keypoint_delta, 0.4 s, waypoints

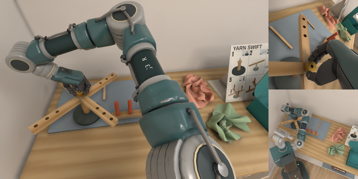R -233 393 404, 1 100 0, 92 -1 38, 22, tips 13 27 125, 24 64 125, 6 64 126, -10 43 55, -22 41 51. Base. Head -58 43. Camera 556, 0 69 73, 100 0 0

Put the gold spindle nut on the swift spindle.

R501502500512499508487500488t503517495i499493497m500493498r500500500l500500500 B500500500
